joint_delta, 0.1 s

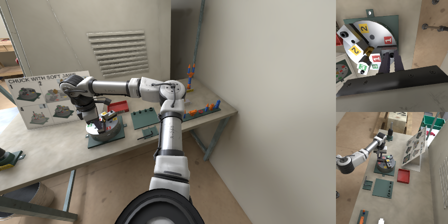R joints 19 104 -86 99 -76 91 -32, 675 268 118, 1 1 -100, -92 -38 -1, 12. Torso joints 609. Base. Camera 252 -14 547, 73 -12 -67, -16 -99 0

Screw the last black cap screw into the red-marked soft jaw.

R498521482499515482796488 B500500500
